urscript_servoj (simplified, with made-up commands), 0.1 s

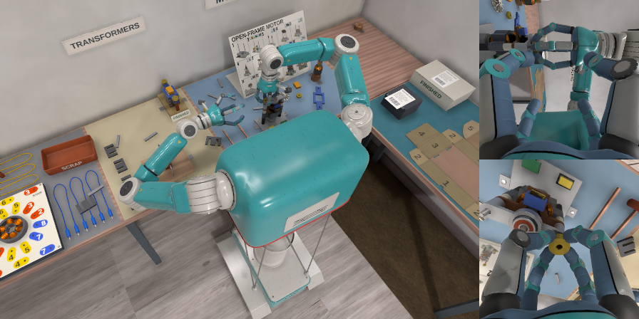R joints 88 51 -63 117 -81 96 -168, 384 -135 156, 0 1 -100, 30 95 1, 18, tips 0 -15 122, 15 0 122, 0 16 122, -16 0 123. L joints 40 46 -40 126 -77 25 9, 372 4 204, 8 -100 -1, 71 5 71, 76, tips 0 44 123, 45 0 123, 0 -45 123, -45 0 123. Torso joints 366. Base. Camera -368 390 1128, 47 -26 -84, -46 -89 1
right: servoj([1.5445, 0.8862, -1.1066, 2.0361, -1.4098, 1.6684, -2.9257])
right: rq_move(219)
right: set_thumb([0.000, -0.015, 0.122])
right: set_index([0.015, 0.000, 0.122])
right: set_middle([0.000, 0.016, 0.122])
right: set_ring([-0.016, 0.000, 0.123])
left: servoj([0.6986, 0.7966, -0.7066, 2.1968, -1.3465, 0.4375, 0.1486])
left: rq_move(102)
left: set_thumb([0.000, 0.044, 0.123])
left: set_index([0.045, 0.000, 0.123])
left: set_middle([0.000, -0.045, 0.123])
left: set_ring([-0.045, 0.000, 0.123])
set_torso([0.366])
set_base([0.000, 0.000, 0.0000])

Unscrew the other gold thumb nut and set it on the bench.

right: servoj([1.5455, 0.8859, -1.1058, 2.0355, -1.4067, 1.6695, -2.9238])
right: rq_move(248)
right: set_thumb([0.000, 0.004, 0.112])
right: set_index([-0.012, 0.000, 0.105])
right: set_middle([0.000, -0.010, 0.106])
right: set_ring([0.012, 0.000, 0.106])
left: servoj([0.6990, 0.7973, -0.7070, 2.1978, -1.3475, 0.4369, 0.1502])
left: rq_move(101)
left: set_thumb([0.000, 0.045, 0.123])
set_base([0.000, 0.000, 0.0006])
